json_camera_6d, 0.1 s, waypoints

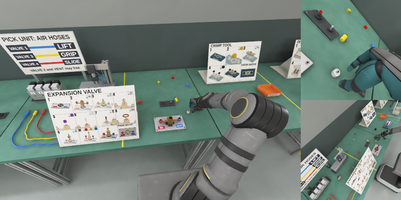R 261 58 828, 0 69 72, -13 -71 69, 14, tips 12 21 105, 12 58 106, 5 37 62. Base. Camera 680, 0 -69 -72
{"arm": {"position": [0.261, 0.058, 0.828], "rotation": [-0.991, 0.094, -0.095, -0.134, -0.714, 0.688], "gripper": 0.014, "thumb": [0.012, 0.021, 0.105], "index": [0.012, 0.058, 0.106], "middle": [0.005, 0.037, 0.062]}, "base": [0.000, 0.000, 0.000]}

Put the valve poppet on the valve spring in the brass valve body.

{"arm": {"position": [0.251, 0.061, 0.839], "rotation": [-0.990, 0.105, -0.097, -0.143, -0.714, 0.685], "gripper": 0.014, "thumb": [0.013, 0.021, 0.105], "index": [0.013, 0.058, 0.106], "middle": [0.005, 0.037, 0.061]}, "base": [0.000, 0.000, 0.001]}
